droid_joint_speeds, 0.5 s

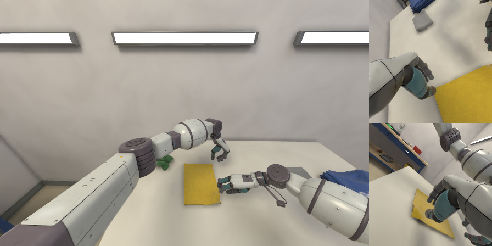R joints 39 65 -44 109 122 -44 -85, 552 -214 901, 20 41 -89, 5 90 43, 22, tips 21 37 153, 30 80 154, 6 80 154. L joints 89 -1 -83 52 84 -68 -36, 770 -214 906, -1 29 -96, -7 96 29, 23, tips 21 -36 153, 29 -79 155, 6 -80 154. Torso joints 525. Base. Head 0 30. Camera 172 0 1525, 87 0 -50, 0 -100 0

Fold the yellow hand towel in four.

[0.13, 0.09, -0.15, 0.09, -0.22, 0.26, 0.45, 0.65, 0.000, -0.019, 0.000, 0.000, 0.019, 0.001, 0.000, 0.018, 0.000, -0.01, 0.27, 0.02, 0.42, -0.11, 0.10, 0.40, 0.64, 0.000, 0.018, 0.000, 0.000, -0.018, -0.001, 0.000, -0.017, 0.000, -0.001, 0.000, 0.000, 0.000, 0.00, 0.00]
